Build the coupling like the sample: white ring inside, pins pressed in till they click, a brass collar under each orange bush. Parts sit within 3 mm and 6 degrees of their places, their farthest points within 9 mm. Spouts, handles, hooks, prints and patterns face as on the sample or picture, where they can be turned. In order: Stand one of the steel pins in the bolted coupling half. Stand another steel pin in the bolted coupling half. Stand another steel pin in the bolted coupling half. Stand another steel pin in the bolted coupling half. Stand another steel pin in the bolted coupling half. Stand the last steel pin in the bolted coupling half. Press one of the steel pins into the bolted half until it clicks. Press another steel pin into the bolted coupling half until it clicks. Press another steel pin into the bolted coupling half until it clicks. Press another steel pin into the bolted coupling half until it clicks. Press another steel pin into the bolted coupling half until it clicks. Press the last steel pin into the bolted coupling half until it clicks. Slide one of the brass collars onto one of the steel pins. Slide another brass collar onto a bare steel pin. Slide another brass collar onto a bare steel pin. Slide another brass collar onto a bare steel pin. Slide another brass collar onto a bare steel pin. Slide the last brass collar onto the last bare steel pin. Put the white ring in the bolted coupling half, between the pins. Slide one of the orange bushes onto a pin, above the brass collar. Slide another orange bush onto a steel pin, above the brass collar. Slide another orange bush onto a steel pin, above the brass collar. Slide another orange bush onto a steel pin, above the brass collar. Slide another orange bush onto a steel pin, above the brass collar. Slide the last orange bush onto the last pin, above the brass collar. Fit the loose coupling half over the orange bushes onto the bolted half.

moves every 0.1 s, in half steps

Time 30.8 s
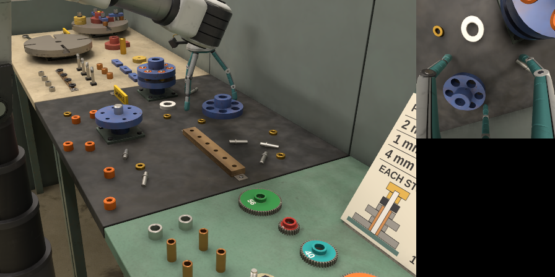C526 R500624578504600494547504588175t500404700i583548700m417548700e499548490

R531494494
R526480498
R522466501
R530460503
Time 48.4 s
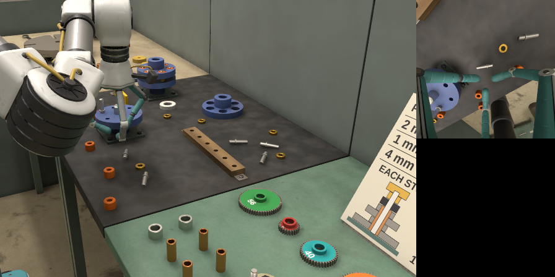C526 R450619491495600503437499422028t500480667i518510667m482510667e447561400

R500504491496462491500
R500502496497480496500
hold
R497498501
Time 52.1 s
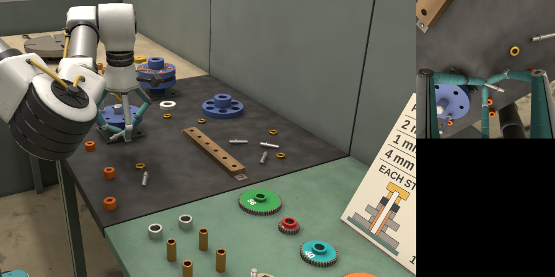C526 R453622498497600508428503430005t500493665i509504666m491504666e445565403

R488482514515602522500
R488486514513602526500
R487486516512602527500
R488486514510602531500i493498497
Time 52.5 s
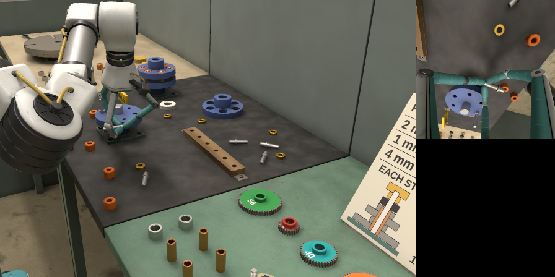C526 R451620501491598519402496479005t500492665i509504666m491504666e440569399

R486486513511600534500
R488486514509600537500e458524477
R488486514508598539500e457526479
R487486516506598542500i493499497e457528483
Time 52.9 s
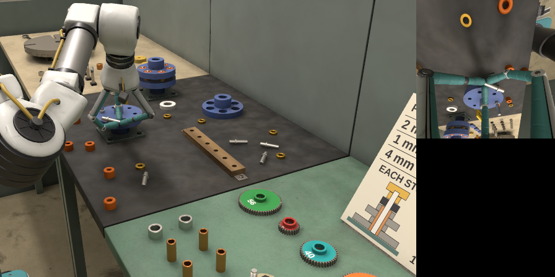C526 R450618503487595530405479525005t500492665i509504666m491504666e434573396

R487486516505596544500m508498496e456528485
R487486516504596548500e455530487
R488486514504594550500
R485486515502592554500
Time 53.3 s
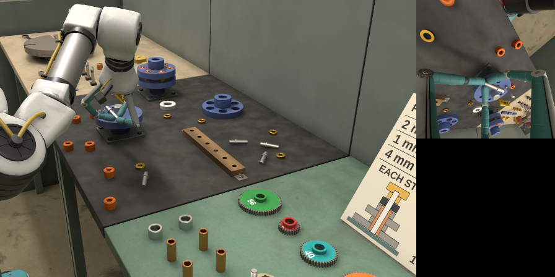C526 R447615507483589542444456570005t500493665i509505666m491504666e428578395

R486488513501590556500
R488488514500588559500
R487488516499586561500e449534502
R487488516498584565500e448536508
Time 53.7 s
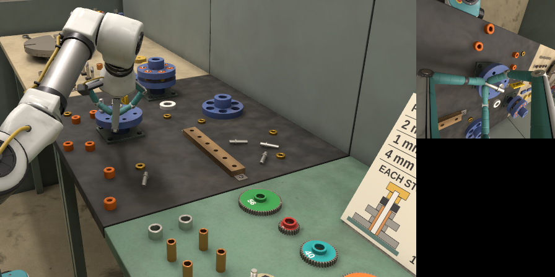C526 R445613509478583552498446584005t500493665i509505666m491504666e421582395

R487488516497584567500e445536509
R485488515496582569500t500501500e447534510
R487488516496580571500e448532512
R487488516494576574500e450532516
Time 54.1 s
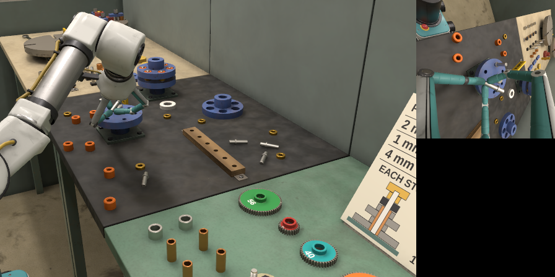C526 R444611512475576560547455576006t500492665i509505666m491504666e412588397

R487488516493574576500t500502499
R487488516492572578500
R485490515492570580500
R487488516492566582500
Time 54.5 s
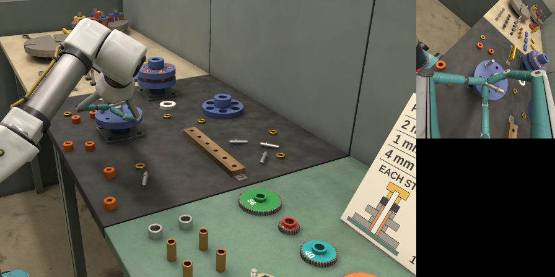C526 R442609515472567569586486549006t500492665i509505666m491504666e405593400

R487488516491564584500
R487488516490560586500e456526526
R485490515488558589500e455524528
R485490515487556591500e457522529
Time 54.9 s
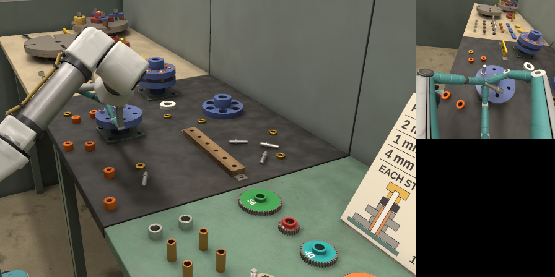C526 R440607518469557576594530517006t500492665i509505666m491504666e398597404

R486490517487554591500e458520527
R486488517486550593500e461518524
R486488517486548593500e463516525
R487488516485544594500e467514523
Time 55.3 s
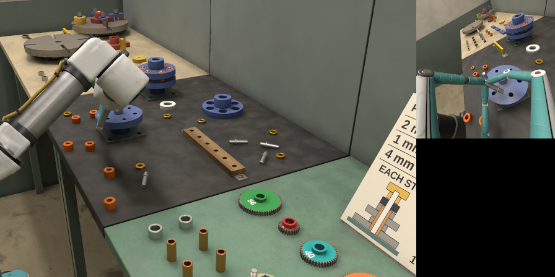C526 R438605520466546582569572488006t500492665i509505666m491504666e392600409

R487492516487540591500e468512521
R489500512488530576500e473510517
R490508510491522559500
R494508506494512536500
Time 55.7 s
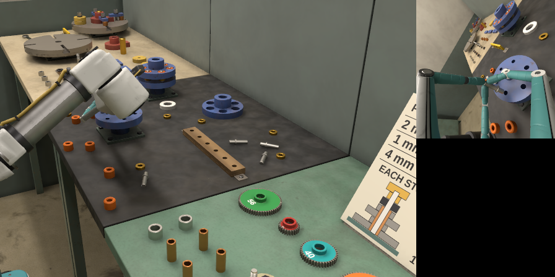C526 R436604523464534587521594472006t500492665i509505666m491504666e387602412

hold
Rm509499496
R497500501
hold
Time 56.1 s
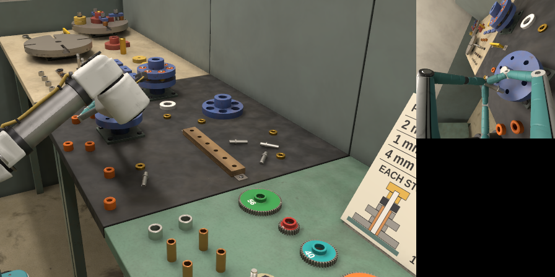C526 R436604523463532587513595470006t500492665i509505666m491504666e386602412

Rm508498496
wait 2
R499500502
R503504504
R503506504t500501500
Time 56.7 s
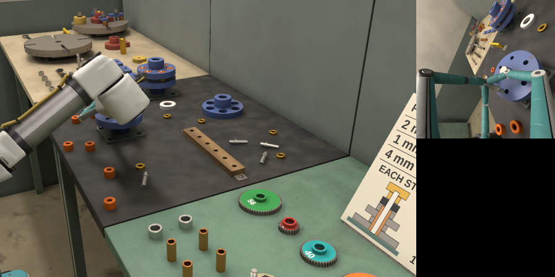C526 R436605523463533587513595470006t500493665i509505666m491504666e386602413

R501508503
R499506502
R497506501
R497506501
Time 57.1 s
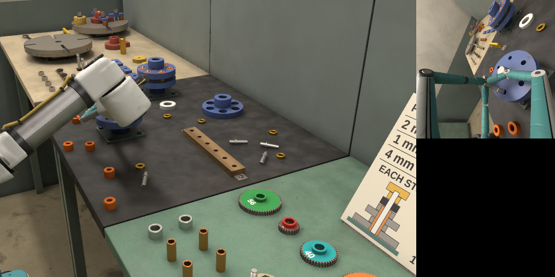C526 R436606524463533587513595470006t500492666i509505666m491504666e386602413

R497506501
R499504497t500501499
R502500492
R505500487
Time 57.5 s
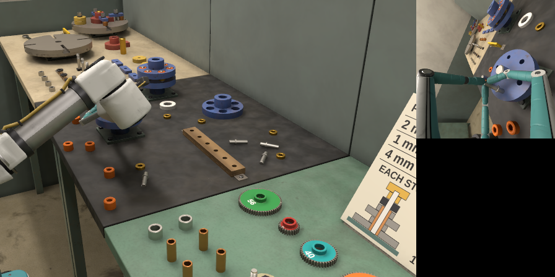C526 R436607524463532587513595470006t500492665i509505666m491504666e386602413

R507500483m509498495
R506504485
R506508489
R503512495m508499496
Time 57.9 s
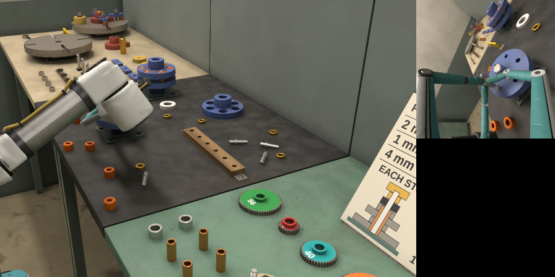C526 R438607521463532587513595470006t500492665i509504666m491503666e387602411

R500514496m508500496
R499512497
Ri493499496
hold
